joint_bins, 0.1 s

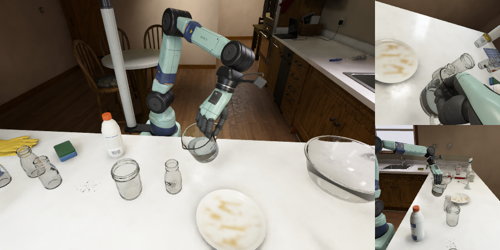R joints 13 18 -40 85 -16 79 87, 314 -392 175, 12 12 -99, -71 -69 -17, 0, tips 26 67 104, 19 78 126, 3 68 127, -13 69 122, -29 80 108. Camera 291 -930 554, -12 83 -55, 99 12 -3

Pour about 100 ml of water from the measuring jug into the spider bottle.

132 128 128 127 134 129 124 0 128 127 129 128 128 128 128 128 128 128 127 127 129 125 129
